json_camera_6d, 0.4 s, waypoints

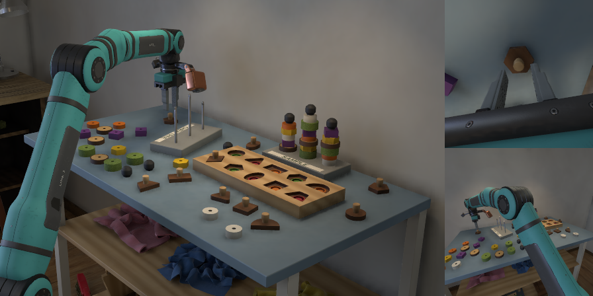R -181 -147 2226, -2 94 35, 61 -27 75, 36. Camera 1512, 1 -94 -34
{"arm": {"position": [-0.181, -0.147, 2.226], "rotation": [-0.794, -0.224, 0.565, 0.608, -0.268, 0.747], "gripper": 0.036}}

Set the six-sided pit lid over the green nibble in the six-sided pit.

{"arm": {"position": [-0.182, -0.116, 2.237], "rotation": [-0.799, -0.221, 0.559, 0.601, -0.269, 0.753], "gripper": 0.036}}
